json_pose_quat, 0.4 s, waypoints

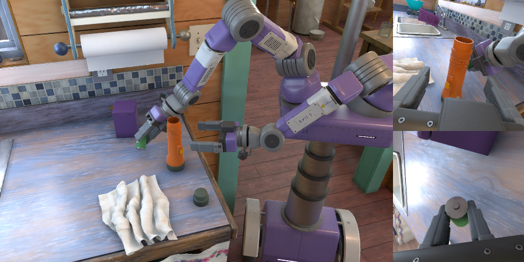R 269 -669 971, 30 -65 -69, -58 45 -68, 31. L 333 -466 1054, -6 -99 -14, -100 6 0, 94. Camera 1142 -346 1676, -79 -12 -59, -16 99 0
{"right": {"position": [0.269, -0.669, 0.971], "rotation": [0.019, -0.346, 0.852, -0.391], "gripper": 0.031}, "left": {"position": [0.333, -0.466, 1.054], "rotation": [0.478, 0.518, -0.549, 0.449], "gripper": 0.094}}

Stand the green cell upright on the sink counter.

{"right": {"position": [0.274, -0.674, 0.959], "rotation": [-0.128, -0.658, 0.621, -0.406], "gripper": 0.000}, "left": {"position": [0.334, -0.466, 1.055], "rotation": [0.479, 0.519, -0.548, 0.449]}}
